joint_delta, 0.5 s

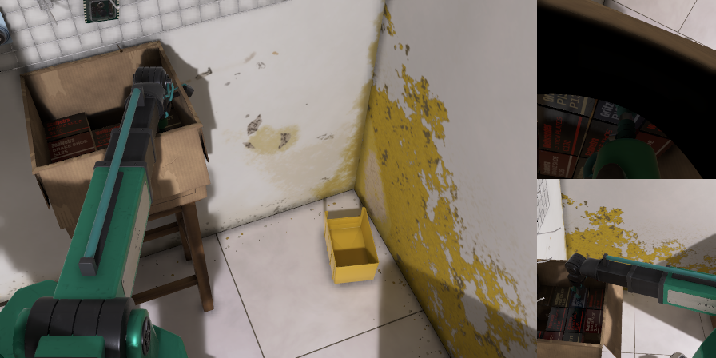R joints -24 79 89 100 0 -79 34, 651 265 827, 0 0 -100, -17 -99 0, 40. Torso joints 643. Camera -177 -408 2026, 55 25 -80, 41 -91 -1

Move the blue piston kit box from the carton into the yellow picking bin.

R500489501501500511500460
